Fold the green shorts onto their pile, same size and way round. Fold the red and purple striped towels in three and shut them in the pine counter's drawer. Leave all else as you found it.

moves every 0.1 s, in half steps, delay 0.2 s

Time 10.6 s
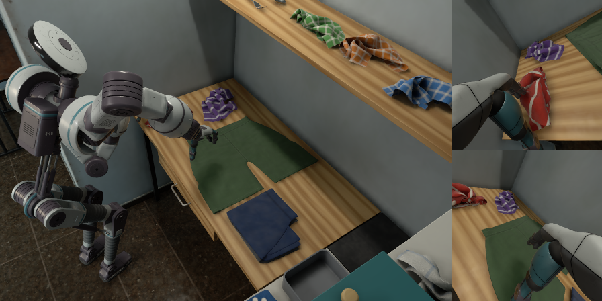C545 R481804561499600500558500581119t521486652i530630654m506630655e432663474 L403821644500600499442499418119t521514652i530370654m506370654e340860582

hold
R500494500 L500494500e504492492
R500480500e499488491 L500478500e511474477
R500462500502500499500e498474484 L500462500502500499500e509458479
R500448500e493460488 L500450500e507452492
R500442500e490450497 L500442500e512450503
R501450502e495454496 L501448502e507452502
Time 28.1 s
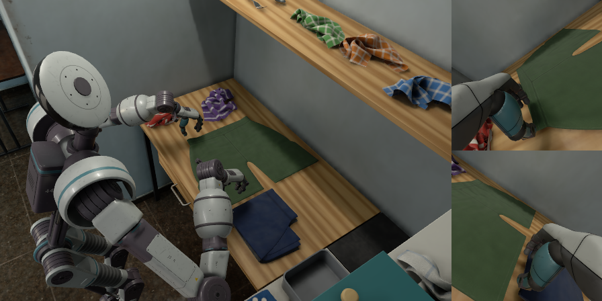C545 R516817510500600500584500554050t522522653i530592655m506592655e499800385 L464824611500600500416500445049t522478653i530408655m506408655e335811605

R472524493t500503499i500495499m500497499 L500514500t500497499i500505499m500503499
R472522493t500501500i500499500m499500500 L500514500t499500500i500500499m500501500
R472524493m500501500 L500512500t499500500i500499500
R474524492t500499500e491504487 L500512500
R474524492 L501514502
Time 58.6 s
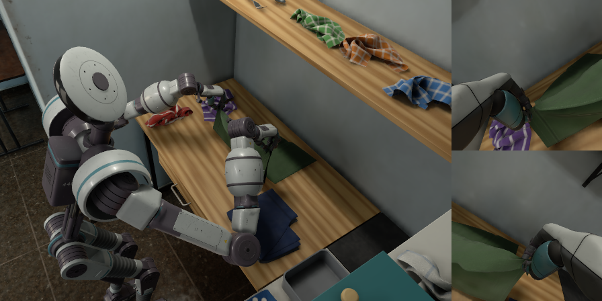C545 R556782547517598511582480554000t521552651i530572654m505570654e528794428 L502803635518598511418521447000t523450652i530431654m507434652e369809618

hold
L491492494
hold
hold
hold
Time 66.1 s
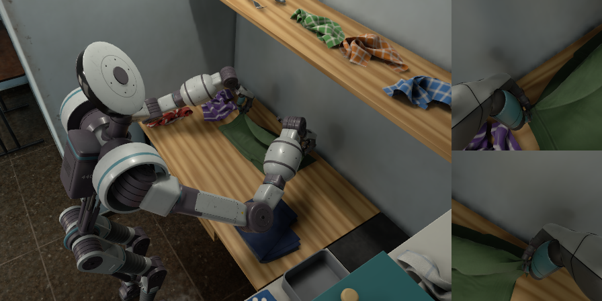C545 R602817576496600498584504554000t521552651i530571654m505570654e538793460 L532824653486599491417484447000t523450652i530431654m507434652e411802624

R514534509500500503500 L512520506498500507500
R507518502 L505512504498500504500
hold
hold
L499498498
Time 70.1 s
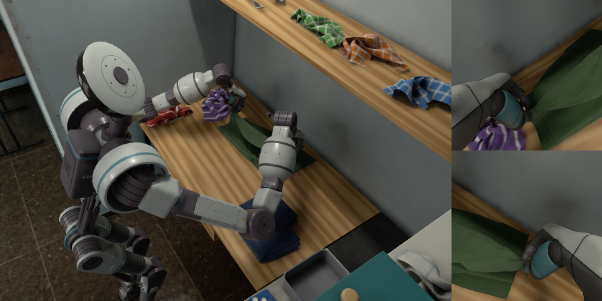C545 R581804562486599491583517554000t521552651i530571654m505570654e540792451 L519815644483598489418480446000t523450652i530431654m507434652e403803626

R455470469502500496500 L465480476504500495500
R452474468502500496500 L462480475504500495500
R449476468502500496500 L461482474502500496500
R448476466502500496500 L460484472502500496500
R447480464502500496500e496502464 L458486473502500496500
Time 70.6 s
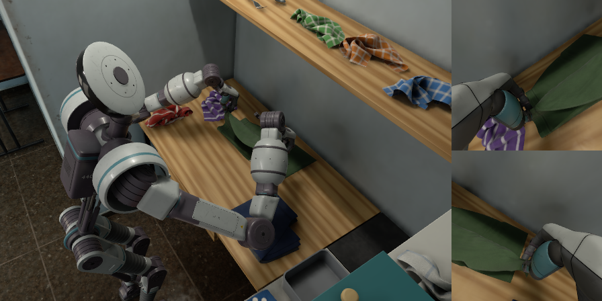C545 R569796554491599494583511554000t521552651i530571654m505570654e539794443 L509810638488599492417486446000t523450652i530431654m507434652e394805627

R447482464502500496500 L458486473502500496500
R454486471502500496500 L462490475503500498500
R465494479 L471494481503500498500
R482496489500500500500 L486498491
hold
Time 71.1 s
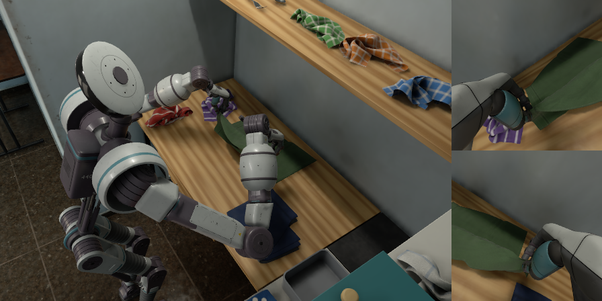C545 R556791545496600497584505554000t521552651i530571654m505570654e537795434 L499806631493600496417491445000t523450652i530431654m507434652e383806627

hold
hold
hold
hold
hold
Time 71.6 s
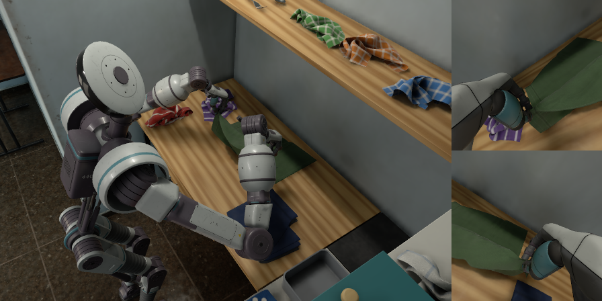C545 R554791544495600497584505555000t521552651i530571654m505570654e537796433 L498806630493600496417492445000t523450652i530431654m507434652e381807627

hold
hold
hold
R509506506 L505500504498500501500
R519514513500500503500 L513502508497502502500
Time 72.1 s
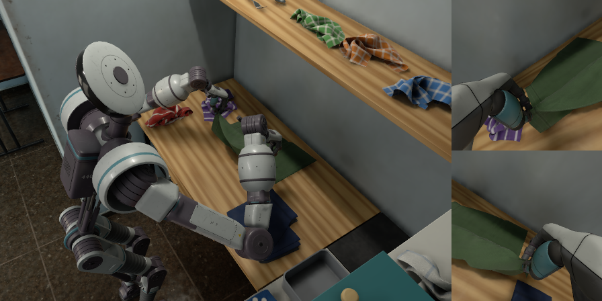C545 R554791544495600497584505555000t521552651i530571654m505570654e537796433 L498806630493600496417492445000t523450652i530431654m507434652e381806627

R530522520496500505500 L521508515496502505500
R536526526496500505500 L526510518496500505500
R540528528496500505500 L529512519496500505500
R539530526496500505500 L529512519496500505500
R538530525498500504500 L529514519496500505500
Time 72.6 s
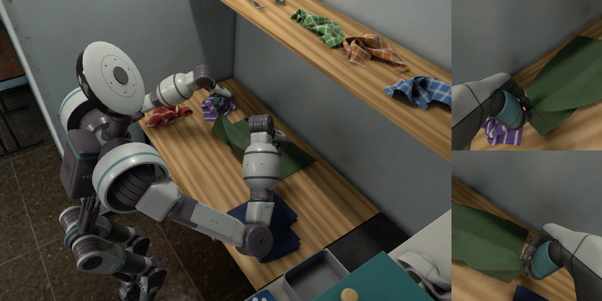C545 R561796549492600495583510554000t521552651i530571654m505570654e537796436 L503808633489599493417487446000t523450652i530431654m507434652e385806627

R538532525498500504500 L529518519496500505500
R536534523498500504500 L529520519496500505500
R536534523498500504500 L527522520498500507500
R536534523498500504500 L530524520498500507500
R536534523498500504500 L530524520496500505500
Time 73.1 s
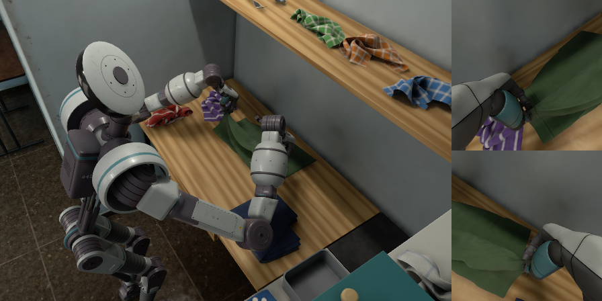C545 R570804555487599492583515554000t521552651i530571654m505570654e537796443 L509812638484598489418481447000t523450652i530431654m507434652e394804627

R535534524498500504500 L529526519496500505500
R535534524 L529524519496500505500
R536534523498500501500e504494522 L529524519496500505500
R536534523498500504500e505492524 L527524520496500505500
R536532523498500504500 L527524517496500505500
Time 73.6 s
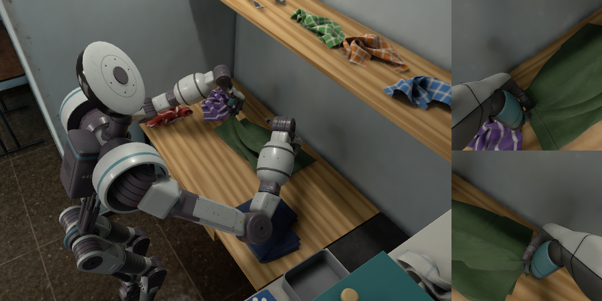C545 R581814562483598489582521554000t521552651i530571654m505570654e537796450 L518819643477596485419473448000t523450652i530431654m507434652e403803626

R536534523 L526524516496500505500
R535532524498500501500 L525524517498500504500
R535532524500500503500 L525526517498500504500
R536534523500500503500 L526524518496500505500
R534534522497500502500 L525524517496500505500
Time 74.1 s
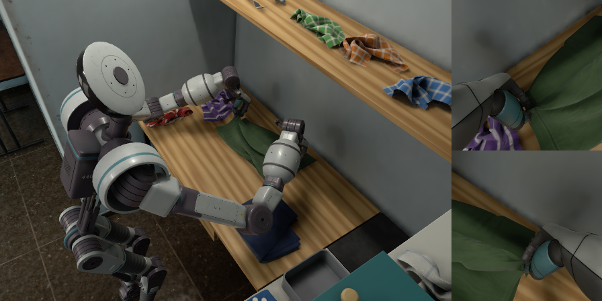C545 R590823568479597486581525553000t521552651i530571654m505570654e538794458 L525826648472594482421466449000t523450652i530431654m507434652e412801625

R530528520 L521522512498500504500
R522518516500500500500 L514516509
R512510506 L506508505500500500500
hold
hold
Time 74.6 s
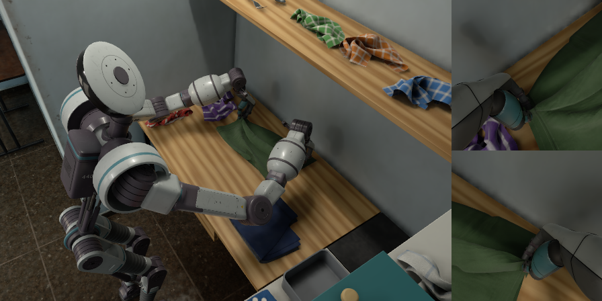C545 R598830573476596484580528553000t521552651i530571654m505570654e538792467 L530831651468592479422462450000t523450652i530431654m507434652e419799623

hold
R507500502 L504500505
R514498505502502499500 L506498508500500503500
R518496507502502496500 L506498508
R518496507502500496500 L506498508500500503500
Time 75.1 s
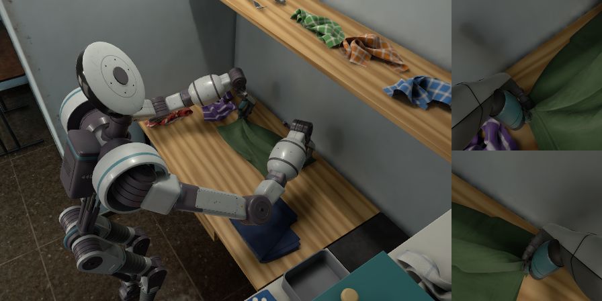C545 R599830574477596485580528553000t521552651i530571654m505570654e538792467 L530831652468593479422462450000t523450652i530431654m507434652e420799623

R515496507502500496500 L506498508
R514496505 L506498508498498501500
R510500503
L501498502
hold
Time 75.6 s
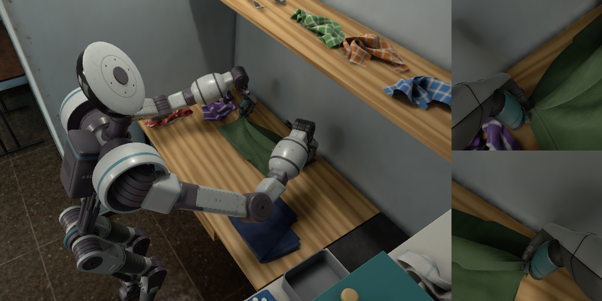C545 R604829575479597487581525553000t521552651i530571654m505570654e538790469 L532831654466592478423460450000t523450652i530431654m507434652e423796623

hold
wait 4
Rt503521491i500483494m501494497 Lt502478491i499516493m500504498
Rt502506497i500494497m501502499 Lt500493496i499504497m499495500
Rt500487501i500508500m500511501 Lt499512501i499490500m499485502
Rt500479502i499514501m500515501 Lt499520502i500484501m500482502
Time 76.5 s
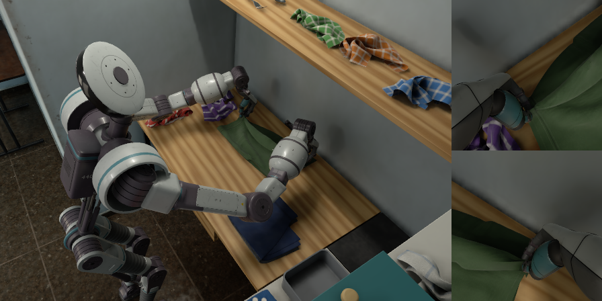C545 R604829575479597487581524553000t522552651i530571654m506570654e538790469 L532831654466592478423460450000t523450652i530431654m506434652e423796623

Rt500477502i500516501m500513501 Lt499522503i500484502m500486502
Rt500488501i500508500m500506500 Lt499512501i500492501
Ri500502500 Lt500503500
hold
Rt500501500
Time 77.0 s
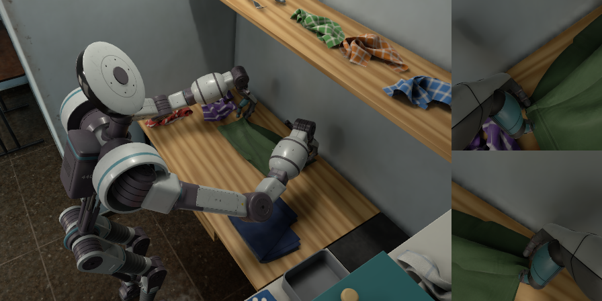C545 R604829575479597487581524553036t521530653i530586654m506586654e538790469 L532831654466592478423460450036t521470653i530414655m506414655e423796623

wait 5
R510500507504500495500 L514502509503500498500
R521502515508500487500 L530504520506502491500
R530502520511500482500 L542504527509502486500
R533502521514500478500 L543504528511500482500
R525498517515500477500 L534500520513500481500
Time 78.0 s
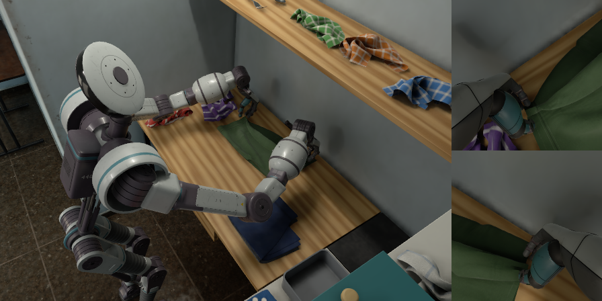C545 R607830578485598490583518553035t522530653i530586655m506586654e538791469 L536831657470594481421465449035t522470653i530414655m506414655e425795623

R511494509516498478500 L521494512515500479500
R504474502513498481500e500512466 L509476506515500479500
R500454500510500483500e504500472 L502454503514500478500
R500438500509502486500e505494476 L500442500514500478500
R497440500509500489500 L496444498513500481500
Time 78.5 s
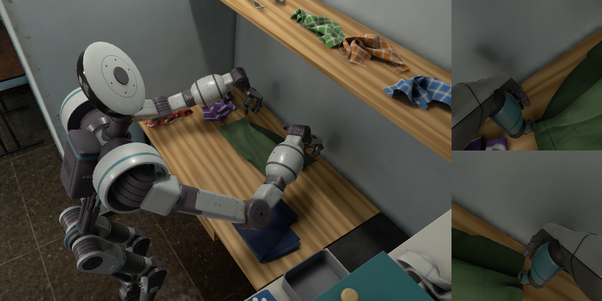C545 R612826581504600503584495555035t522531653i530586655m506586654e537795464 L544828661487599492417485446035t522470653i530414655m506414655e423798623

R496446495507496492500 L495450496509500486500e474500512
R494454492502492496500 L492458493504500492500
R488458487500490497500 L487462489502500496500
R480460480502490499500 L481466484502500496500
R474462472502490499500 L472466478502500496500
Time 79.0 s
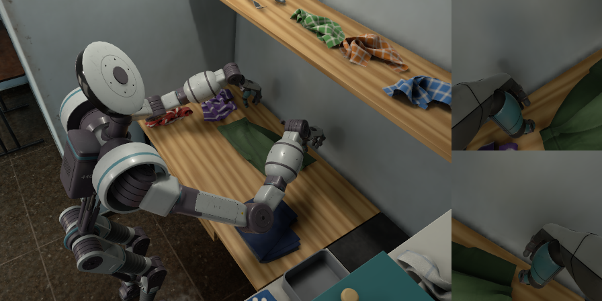C545 R611811580513599508581485557035t522531653i530586655m506586654e539793459 L543814661501600501416501446035t522470653i530414655m506414655e415799625

R468462466502488499500 L464468471502500496500
R463466460500490500500 L459474468503500498500
R459472458500490500500 L459476468503500498500
R464478464500492500500e504496450 L463482470
R472486471501494502500 L471488477500500497500
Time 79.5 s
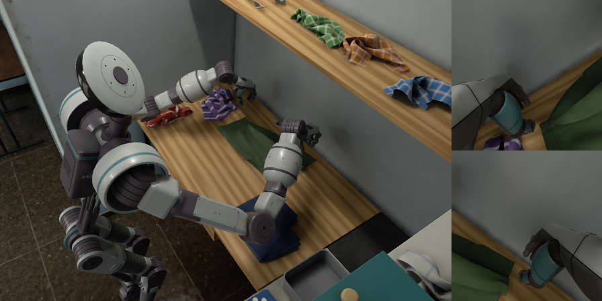C545 R603801572514598511575483564035t522531653i530586655m506586654e540792448 L534806654505600504416507445035t522470653i530414655m506414655e407801626

R487492485501496502500 L483496487
hold
R501500502
hold
R499502498t500502500i500498500m500499500
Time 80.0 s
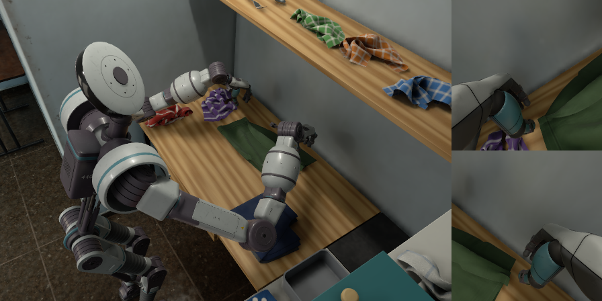C545 R598799567513598512572482567035t522531653i530586655m506586654e540792439 L529804650507600505417509446035t522470653i530414655m506414655e401803627

R491508494502498499500t500505500i500495500m500495500
R482518493503496498500i500495500
R475530489506494495500t500504500i500494500m500495500
R471540487507492492500t500504500i500494500m500495500
R469544488507492492500t500504500i500494500m500495500
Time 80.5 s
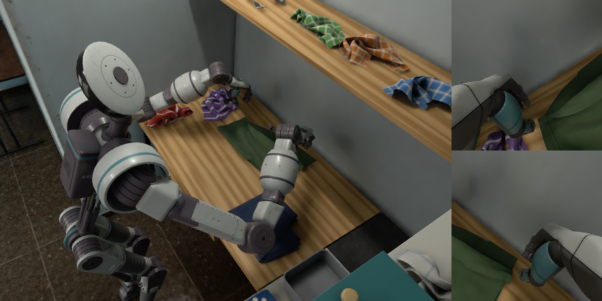C545 R595801566514598514570480568026t522535653i530581655m506581654e539793437 L529804650507600505417508446035t522470653i530414655m506414655e401803627

R471542491508492494500t500504500i500494500m500495500
R477544492506492495500t499504500i500494500m500495500
R479546495506490495500t499504500i500494500m500495500
R482546496508490494500t500504500i500494500m500495500
R485546496507492492500t500505500i500494500m500495500
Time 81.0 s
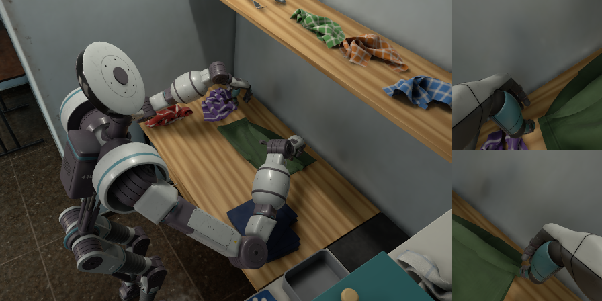C545 R588813563519596522563471572011t521541653i530572655m506574654e532801427 L529804650507600505417508446035t522470653i530414655m506414655e401803627

R489546498507492492500t500505500m500495500
R491548501508492494500t500505500m500495500
R495552504506494495500t500505500m500496500
R499556506505494496500t500503500m500499500
R503554508505496496500t501507498i500494498m500498499e485514496
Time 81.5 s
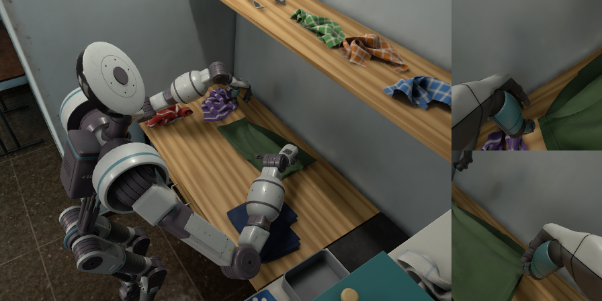C545 R585825563523593530556463574000t521548653i530565655m506566655e526807420 L529804650507600505417508446035t522470653i530414655m506414655e401803627

R505544511505496496500t502516494i500489495m500494497
R512526516t502520492i499486494m500493497
R520510520t501512496i499491496m500497499
R530502528502500499500t501503499i500496499m500501501
R538500535t500499500i500498500m500502501
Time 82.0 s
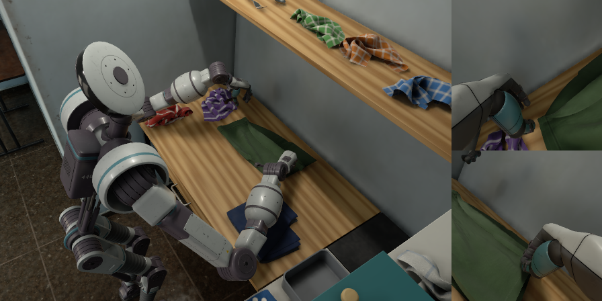C545 R587836567524591534552459575000t521552652i530564655m506561653e522811420 L529804650507600505417508446035t522470653i530414655m506414655e401803627

R538502539i500498499
R537500540i500498499
R531500539500498500500t501506498i500493498m500499500
R528500539500496500500t502518493i499485495m501495497
R527498537500496500500t504528488i498479491m501492496
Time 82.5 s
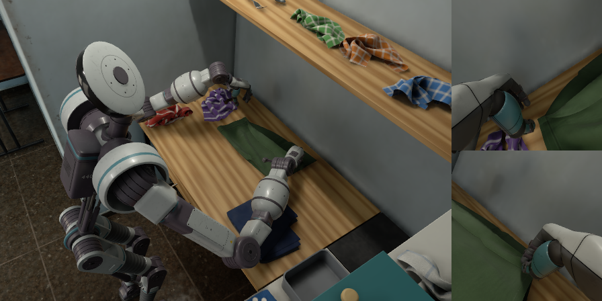C545 R597836577524591534552458575000t521550653i530564655m506563654e526809431 L529804650507600505417508446035t522470653i530414655m506414655e401803627

R528500539t504528488i498479491m501493496
R527500540502496499500
R525500538i498479490
R524498532500498500500m500494497
R516502523500498500500t506527488
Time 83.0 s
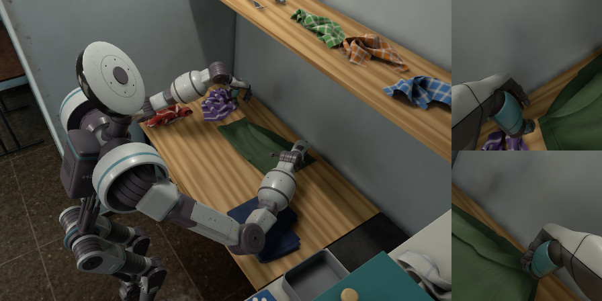C545 R604836587523591535549458576000t519552652i530562655m506560652e531805443 L529804650507600505417508446035t522470653i530414655m506414655e401803627

R509500513
hold
hold
hold
hold
R498500497 L497500500 B501500500
